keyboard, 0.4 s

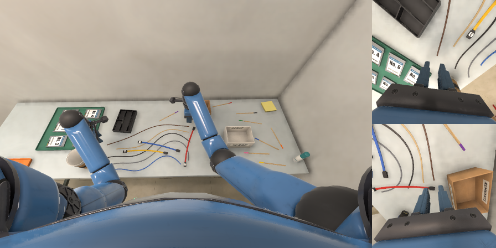R 18 702 455, -1 100 2, 7 -2 100, 24. L -451 702 332, -8 99 12, 40 14 -91, 24. Base. Camera 1596, 0 86 51, 100 0 0

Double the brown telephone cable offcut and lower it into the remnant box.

R> a4 f41 k1 l1 L> d5 f39 w3 k4 e1 l2
